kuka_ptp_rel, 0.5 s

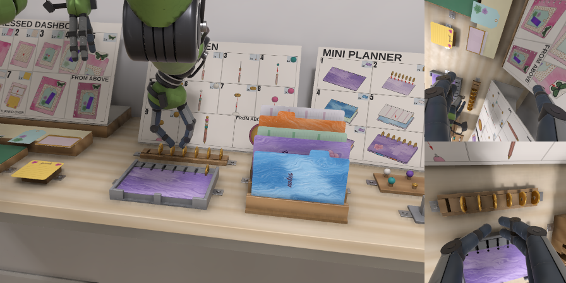R joints -15 18 66 30 -78 89, 569 -60 64, 11 -16 -98, 16 -97 18, 12, tips 0 -15 145, 12 14 147, -12 14 147. L joints -1 19 95 -10 -76 -157, 636 217 247, 0 -9 -100, 93 36 -3, 126, tips 0 75 145, 12 -74 147, -12 -74 147. Torso joints 772. Base. Camera -339 -434 434, 89 28 -35, 31 -95 3

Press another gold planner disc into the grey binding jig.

R: PTP_REL {A1 -2.76, A2 5.97, A3 -9.60, A4 1.06, A5 5.18, A6 0.81}
R: GRIP(12.8)
R: SET_thumb({thumb_x 0.0, thumb_y -1.0, thumb_z 0.4})
L: PTP_REL {A1 -0.03, A2 -0.10, A3 0.23, A4 -0.03, A5 -0.09, A6 0.01}
